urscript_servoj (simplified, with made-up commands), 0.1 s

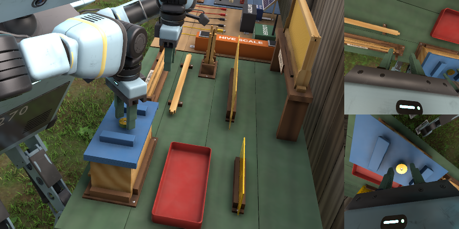R joints 152 -1 -97 98 -60 79 24, 362 89 155, 0 0 -100, -94 34 0, 44. L joints 153 77 -87 133 -61 109 -93, 319 332 200, 1 0 -100, 43 -90 0, 44. Torso joints 357. Base. Camera 855 -493 698, -43 70 -57, 82 57 8
right: servoj([2.6445, -0.0168, -1.6959, 1.7131, -1.0425, 1.3843, 0.4190])
right: rq_move(153)
left: servoj([2.6683, 1.3514, -1.5246, 2.3295, -1.0563, 1.9009, -1.6291])
left: rq_move(154)
set_torso([0.357])
set_base([0.000, 0.000, 0.0000])

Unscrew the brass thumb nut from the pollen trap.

right: servoj([2.6358, -0.0197, -1.7042, 1.7227, -1.0526, 1.3713, 0.4268])
